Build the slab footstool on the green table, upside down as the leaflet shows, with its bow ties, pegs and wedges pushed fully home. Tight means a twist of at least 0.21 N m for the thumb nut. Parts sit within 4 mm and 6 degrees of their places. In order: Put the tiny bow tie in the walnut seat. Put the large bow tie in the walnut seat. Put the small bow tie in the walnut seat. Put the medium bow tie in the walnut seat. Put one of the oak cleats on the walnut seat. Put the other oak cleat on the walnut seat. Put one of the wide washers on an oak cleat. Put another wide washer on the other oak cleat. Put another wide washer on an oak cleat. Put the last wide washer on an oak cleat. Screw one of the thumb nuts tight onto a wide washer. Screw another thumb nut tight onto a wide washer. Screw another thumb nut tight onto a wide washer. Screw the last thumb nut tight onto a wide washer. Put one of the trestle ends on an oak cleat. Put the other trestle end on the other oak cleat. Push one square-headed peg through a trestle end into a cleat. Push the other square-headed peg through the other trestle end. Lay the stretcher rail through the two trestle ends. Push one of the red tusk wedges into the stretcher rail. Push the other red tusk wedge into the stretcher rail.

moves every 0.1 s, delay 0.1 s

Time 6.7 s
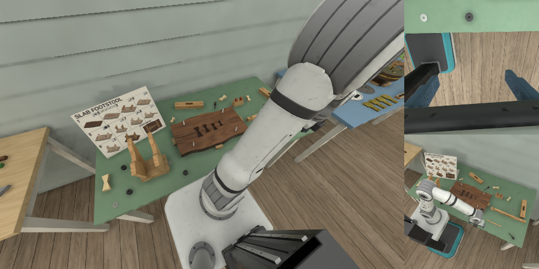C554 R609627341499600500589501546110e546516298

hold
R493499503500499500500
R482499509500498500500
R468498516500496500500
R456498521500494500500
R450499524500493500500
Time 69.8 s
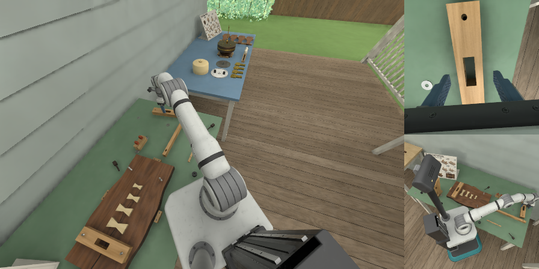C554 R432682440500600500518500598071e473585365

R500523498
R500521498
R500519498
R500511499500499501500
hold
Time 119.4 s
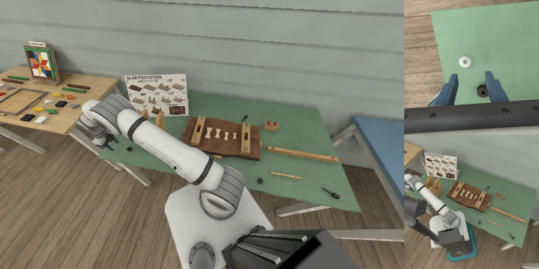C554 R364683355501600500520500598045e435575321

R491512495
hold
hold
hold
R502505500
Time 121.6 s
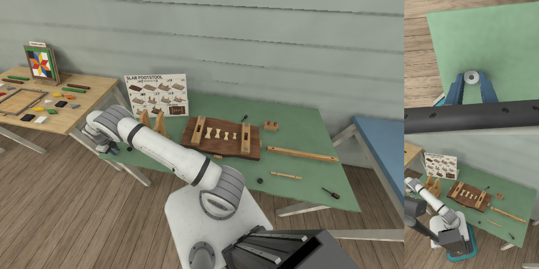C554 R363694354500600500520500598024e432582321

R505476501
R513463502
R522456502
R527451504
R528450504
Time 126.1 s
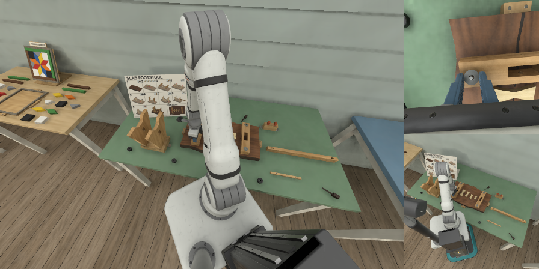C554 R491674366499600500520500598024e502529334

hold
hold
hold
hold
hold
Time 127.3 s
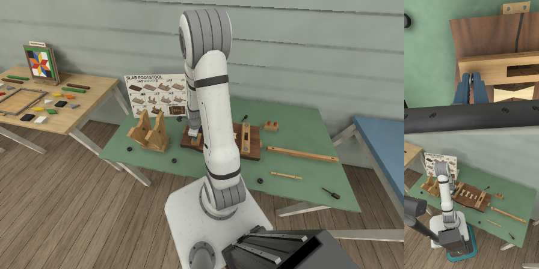C554 R491669366499600500520500598001e504525328

R500485500
R500492500
hold
hold
hold
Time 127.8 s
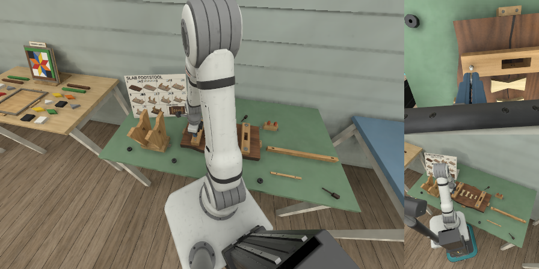C554 R491664366499600500520500598002e505522324

R492499507496496500500
R483498515493490501500
R473502524488485501500
R467507529485481500500
R465514531484479499500
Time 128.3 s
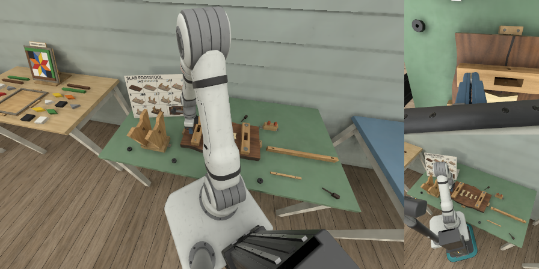C554 R480664375500599483499517599002e499530335

R465521531484478499500
R467525531484478497500
R469527530484479496500
R470527529485480495500
R473525528487481494500
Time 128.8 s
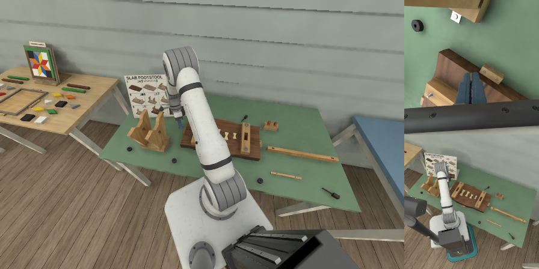C554 R463678391518589457465546581002e482559357

R477519524490484494500
R484515518493489496500
R492512509497494498500
R498512503
R500511500
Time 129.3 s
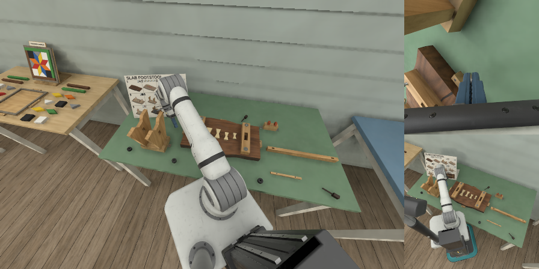C554 R456686399532582452455558568002e473580363

R500511500
R500508500
R500506500
hold
hold
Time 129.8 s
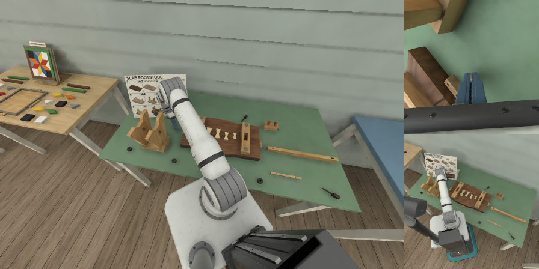C554 R456690399532582452455557568002e472583364

hold
R500499500500500500512
hold
R500500500
hold
hold
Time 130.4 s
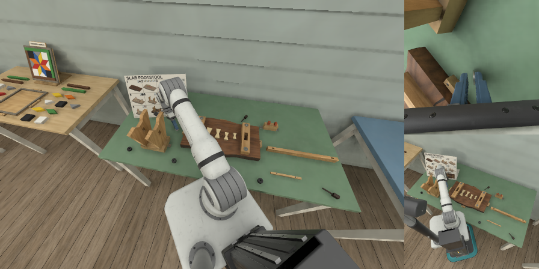C554 R456690399532582452455557568014e472583364

hold
R499496501
R497490505
R495486508
R494485508
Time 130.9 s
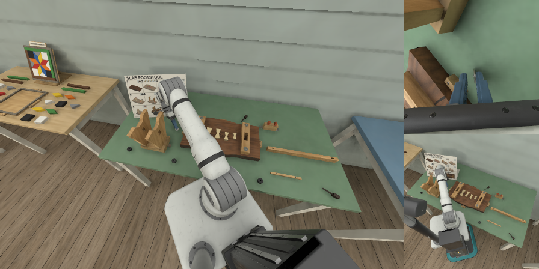C554 R455688401532582452455557568014e472582364

R495488506504502503500
R498493502513506508500
R501499497522511512500
R503503494529514515500
R505505493529514514531
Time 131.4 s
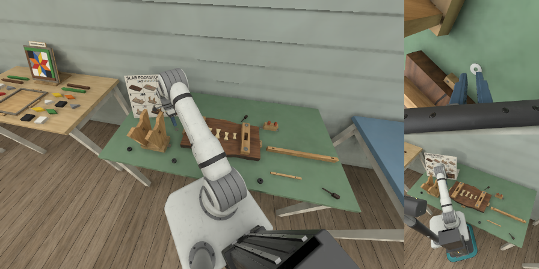C554 R453684402516594470457534584014e478563357

R505503495525512511500
R503502497517507507500
R501501499507503503500
R500500500
R500500500500500500500
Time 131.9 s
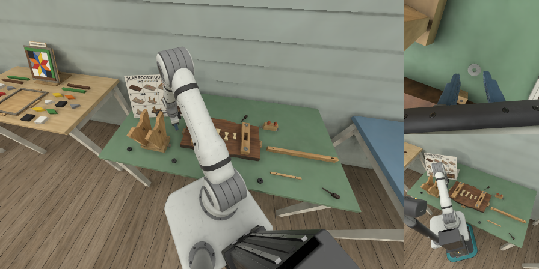C554 R455686400500600500468500595045e481552351

hold
hold
hold
R499506502
R499512502
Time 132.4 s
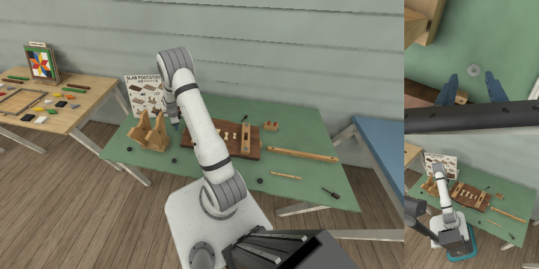C554 R455686400500600500468500595045e481552352

R499515503
R499514503
R499510502
R500507500
R500504500
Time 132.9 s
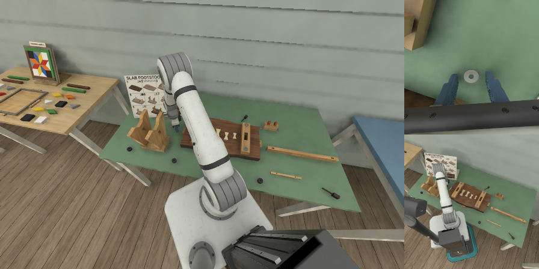C554 R455693401500600500468500595045e479557354

R500503500
R500502500
R500502500500500500460
R500502500501500500460
R500502500501500500460
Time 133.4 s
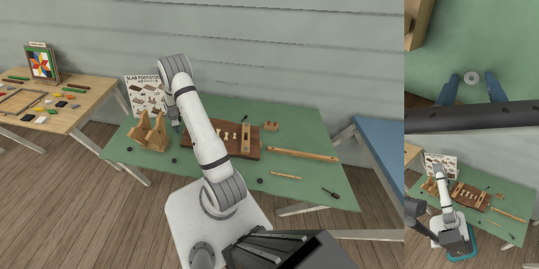C554 R455694401500600500468501595035e479557355

R500502501501500500465
hold
hold
hold
hold
R502490500
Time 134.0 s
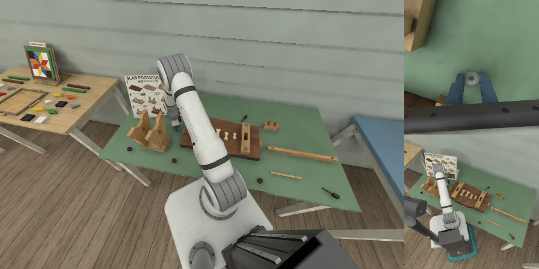C554 R455694401500600500468500595024e479557355

R506477495
R516467483
R526464472
R532463467
R533462466
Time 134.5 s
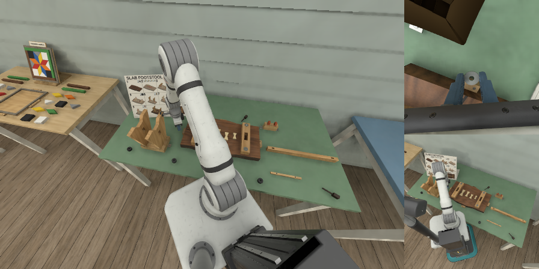C554 R464678391500600501468499595024e487541344

R534463466
R534465465
R536473462
R537483462
R531496468
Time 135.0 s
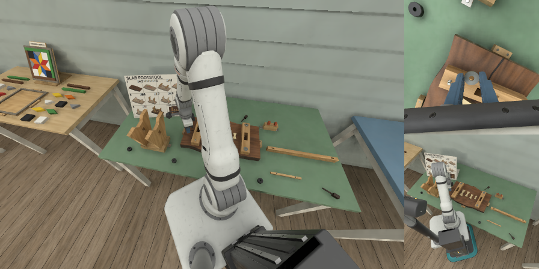C554 R483662372500600501468499595024e501524326

R522505477
R512506488
hold
hold
hold
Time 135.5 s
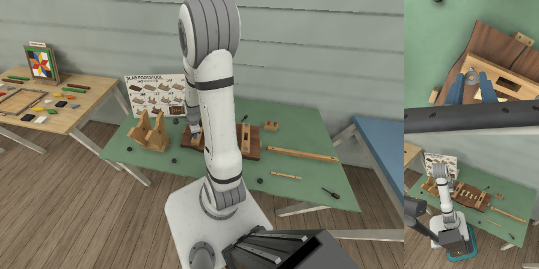C554 R489663366500600500468500595024e504522324

R501507500
R502514501499500500500
R503518501
R502517501
R501513500
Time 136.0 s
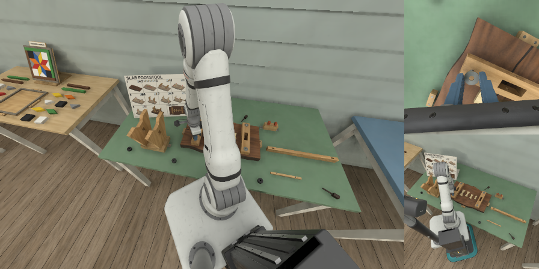C554 R490670366500600499468501595024e502526330

R500510500
R500508500
R500508500
R500506500
R500504500
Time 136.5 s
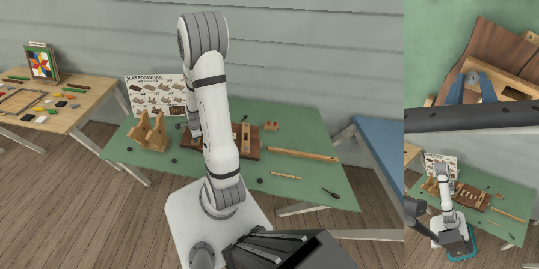C554 R490675366500600499468501595024e501529334

R500502500
hold
hold
R500500500500500500513
hold
hold
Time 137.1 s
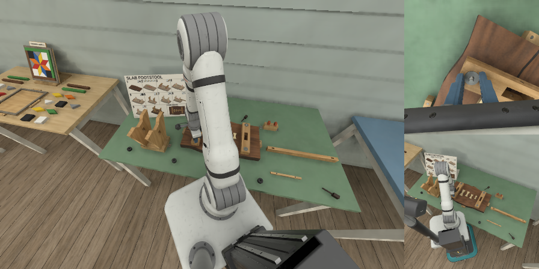C554 R490675366500600499468501595029e501529335

hold
R500498500
R499487500
R496474501
R485463504500498500500
